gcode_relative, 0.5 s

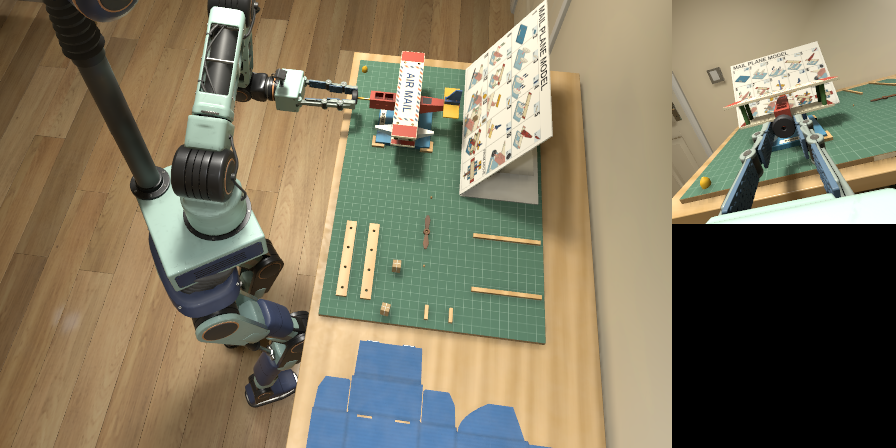R 455 207 954, 82 -57 0, -57 -82 0, 35. Base. Camera -35 -756 2176, 21 45 -87, 90 -44 -1

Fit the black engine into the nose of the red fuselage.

G91 G1 X5.4 Y-3.8 Z-0.1 A0.0 B0.0 C0.0 S25.3
